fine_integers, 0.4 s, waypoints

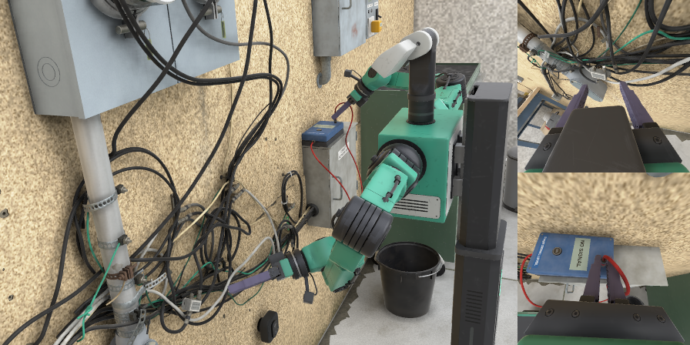R 468 -566 999, 72 -2 -69, -4 -100 -1, 9. L 384 404 858, 78 58 -23, 38 -73 -57, 60. Camera -192 1306 1550, 44 -82 -36, -89 -45 -8
46841,-56610,99889,28826,-606,12230,947,38423,40442,85757,-20204,-200,-12832,6032

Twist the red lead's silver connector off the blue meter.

46854,-56779,99800,29694,4350,12643,2647,38519,40361,85736,-20209,-203,-12817,6032
